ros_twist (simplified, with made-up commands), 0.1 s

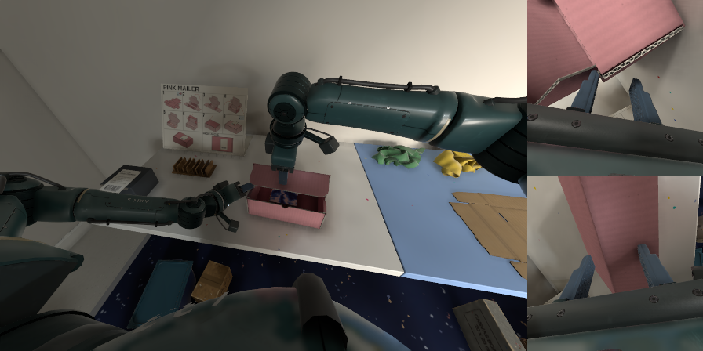R 467 44 199, 30 0 -95, -95 0 -30, 60. L 497 163 71, 85 -40 -35, 3 69 -72, 42. Base. Head 13 42. Camera 110 18 495, 72 17 -67, 23 -97 0

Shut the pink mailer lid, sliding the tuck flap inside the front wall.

right_twist: {linear: {x: 0.001, y: 0.000, z: -0.007}, angular: {x: 0.00, y: 0.00, z: 0.00}}
right_gripper: {position: 0.060}
left_twist: {linear: {x: 0.000, y: 0.000, z: 0.000}, angular: {x: 0.00, y: 0.00, z: 0.00}}
left_gripper: {position: 0.040}
cmd_vel: {linear: {x: 0.000, y: 0.000}, angular: {z: 0.00}}
head: {pan: 0.00, tilt: 0.00}
